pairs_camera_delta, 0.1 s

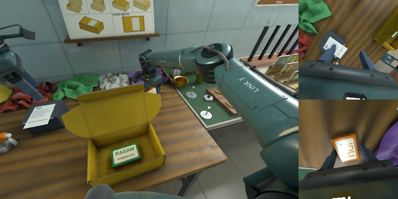R 22 -44 712, 14 66 74, -70 -46 55, 74. L -351 -30 391, 13 66 74, 64 51 -57, 73. Base. Camera 439, 0 -77 -64

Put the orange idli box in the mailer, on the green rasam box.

R: position x=+1 y=+0 z=+0 grip=-4 | base forward=+0 left=+0 turn_left=+0.0
